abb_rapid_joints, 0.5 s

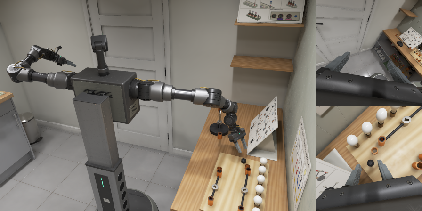R joints 74 82 -116 68 -62 -18 25, 226 -832 113, -28 -47 -84, -84 55 -2, 48. L joints 66 110 -46 112 -49 43 -92, 389 508 519, 59 -59 -56, -64 -76 13, 110. Torso joints 872. Base. Camera -1117 -815 1186, 80 33 -50, 35 -94 -5
T_ROB_R: MoveAbsJ [73.6,82.5,-115.8,68.2,-61.8,-18.4,25.2], vmax, fine, tool0;
T_ROB_R: g_MoveTo 48.3;
T_ROB_L: MoveAbsJ [66.3,110.1,-46.0,112.5,-49.2,43.2,-91.7], vmax, fine, tool0;
T_ROB_L: g_MoveTo 110.0;
Set_torso [871.5];
Set_base [0.0,0.0,0.0];

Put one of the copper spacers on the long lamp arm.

T_ROB_R: MoveAbsJ [63.0,70.1,-120.3,44.2,-64.2,-5.7,33.7], vmax, fine, tool0;
T_ROB_L: MoveAbsJ [66.2,110.1,-46.0,112.4,-49.2,43.2,-91.8], vmax, fine, tool0;
